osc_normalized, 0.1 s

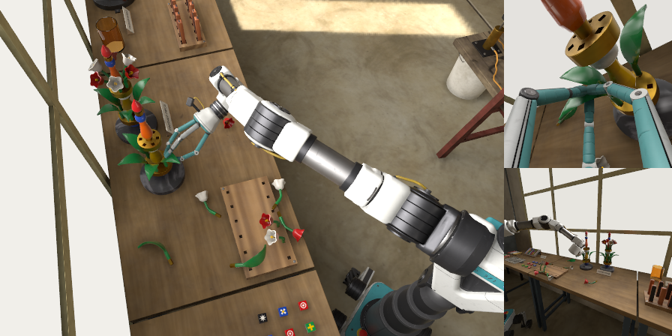R 157 -904 183, 88 -27 -38, -44 -20 -88, 3, tips 0 -7 197, 5 0 197, -9 8 199. Base. Camera 535 -295 1289, -40 -29 -87, -60 80 1

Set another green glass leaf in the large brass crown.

[0.034, 0.000, 0.000, -0.002, -0.002, -0.137, 0.83, 0.000, 0.000, 0.000, 0.000, 0.000, 0.000, 0.000, 0.000, 0.000, 0.000, 0.000, 0.000]
